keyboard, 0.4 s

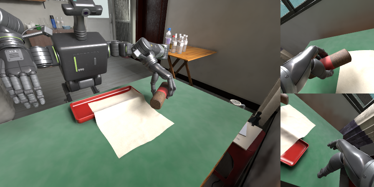R -327 226 350, 0 100 0, 61 0 -79, 96, tips 15 -12 123, 21 106 124, 4 106 126, -13 107 122, -28 104 102. L 104 294 467, 2 96 -29, -92 13 37, 43, tips 15 -16 125, 21 -73 125, 4 -73 126, -13 -74 122, -27 -78 109. Base. Camera 368, 2 53 85, 100 -3 0

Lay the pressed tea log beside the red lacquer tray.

L> a73 s34 e15 x15
